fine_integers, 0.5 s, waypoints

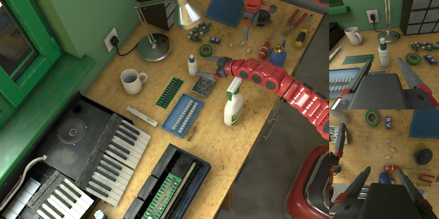R 678 -181 181, 0 0 -100, 0 -100 0, 80. L 797 21 93, 88 0 -47, 0 -100 0, 76. Camera 269 875 1527, 34 -36 -87, -85 -52 -12
67830,-18067,18122,-31410,27,26,8000,79651,2073,9307,-26920,31,-16147,7600

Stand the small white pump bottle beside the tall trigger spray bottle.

67860,-18054,18046,-31415,26,26,8000,83319,1902,7495,-26922,43,-16145,7600
